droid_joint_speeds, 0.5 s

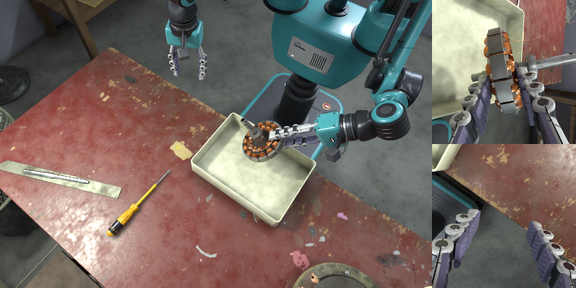R joints 2 26 118 0 90 -27, 575 -199 191, 0 0 -100, 42 -91 0, 60. L joints 15 35 146 53 82 6, 588 119 151, 34 -72 -60, 25 -55 80, 31. Torso joints 120. Camera 999 206 830, -39 -28 -88, -59 80 0

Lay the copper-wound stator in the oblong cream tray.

[-0.03, 0.05, -0.08, 0.05, -0.06, -0.23, 0.43, 0.02, 0.25, 0.22, 0.00, 0.01, -0.01, 0.80, 0.000]
